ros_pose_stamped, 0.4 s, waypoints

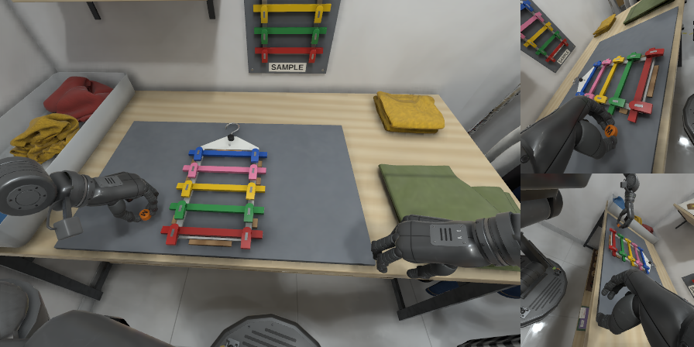R 297 -159 105, 0 0 -100, 7 100 0, 32, tips 15 23 125, 24 70 126, 6 71 126, -10 40 66, -21 39 60. L 274 373 65, 0 0 -100, -89 46 0, 16, tips 15 -30 124, 24 -61 126, 6 -61 125, -10 -40 60, -21 -40 55. Base. Head 18 47. Camera 104 25 531, 60 21 -78, 30 -95 -2
right_pose: {position: {x: 0.2975, y: -0.1587, z: 0.1051}, orientation: {x: 0.034, y: 0.999, z: 0.000, w: 0.001}}
right_gripper: {position: 0.0321}
right_thumb: {thumb_x: 0.0145, thumb_y: 0.0233, thumb_z: 0.1250}
right_index: {index_x: 0.0238, index_y: 0.0701, index_z: 0.1256}
right_middle: {middle_x: 0.0061, middle_y: 0.0708, middle_z: 0.1256}
right_ring: {ring_x: -0.0098, ring_y: 0.0400, ring_z: 0.0659}
right_little: {little_x: -0.0210, little_y: 0.0388, little_z: 0.0596}
left_pose: {position: {x: 0.2741, y: 0.3732, z: 0.0649}, orientation: {x: -0.521, y: 0.853, z: 0.002, w: 0.000}}
left_gripper: {position: 0.0161}
left_thumb: {thumb_x: 0.0149, thumb_y: -0.0298, thumb_z: 0.1241}
left_index: {index_x: 0.0238, index_y: -0.0611, index_z: 0.1259}
left_middle: {middle_x: 0.0062, middle_y: -0.0607, middle_z: 0.1252}
left_ring: {ring_x: -0.0098, ring_y: -0.0404, ring_z: 0.0601}
left_little: {little_x: -0.0211, little_y: -0.0398, little_z: 0.0546}
base: {forward: 0.0000, left: 0.0000, turn_left: 0.000}
head: {pan: 0.310, tilt: 0.813}

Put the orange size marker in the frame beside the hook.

right_pose: {position: {x: 0.2979, y: -0.1586, z: 0.1050}, orientation: {x: 0.034, y: 0.999, z: 0.000, w: 0.000}}
right_gripper: {position: 0.0324}
right_thumb: {thumb_x: 0.0146, thumb_y: 0.0230, thumb_z: 0.1250}
right_index: {index_x: 0.0237, index_y: 0.0696, index_z: 0.1256}
right_middle: {middle_x: 0.0061, middle_y: 0.0715, middle_z: 0.1257}
right_ring: {ring_x: -0.0099, ring_y: 0.0401, ring_z: 0.0658}
right_little: {little_x: -0.0208, little_y: 0.0387, little_z: 0.0597}
left_pose: {position: {x: 0.3448, y: 0.3548, z: 0.0692}, orientation: {x: -0.694, y: 0.720, z: 0.002, w: -0.002}}
left_gripper: {position: 0.0015}
left_thumb: {thumb_x: 0.0165, thumb_y: -0.0473, thumb_z: 0.1187}
left_index: {index_x: 0.0219, index_y: -0.0511, index_z: 0.1228}
left_middle: {middle_x: 0.0055, middle_y: -0.0534, middle_z: 0.1223}
left_ring: {ring_x: -0.0098, ring_y: -0.0413, ring_z: 0.0565}
left_little: {little_x: -0.0212, little_y: -0.0408, little_z: 0.0522}
base: {forward: 0.0000, left: 0.0001, turn_left: 0.000}
head: {pan: 0.308, tilt: 0.813}
